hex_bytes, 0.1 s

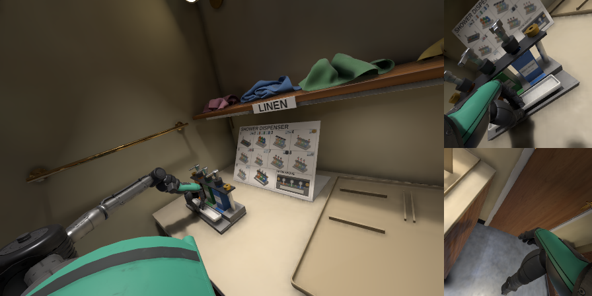R 372 347 -166, 0 100 0, 91 0 41, 96, tips 15 -12 123, 21 106 124, 4 106 125, -13 107 122, -28 104 102. L -207 390 598, 1 100 0, -80 1 -60, 0, tips 15 -41 123, 24 -53 125, 6 -53 125, -10 -43 56, -22 -42 51. Base. Head 67 9. Camera 440, -8 27 96, 96 27 0

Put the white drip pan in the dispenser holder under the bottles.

8008008008008008000008008008008008008008008008008008008008008008007F880C81F7E77F1801FE8800800800800800800800800800800800800800800800800800800800800
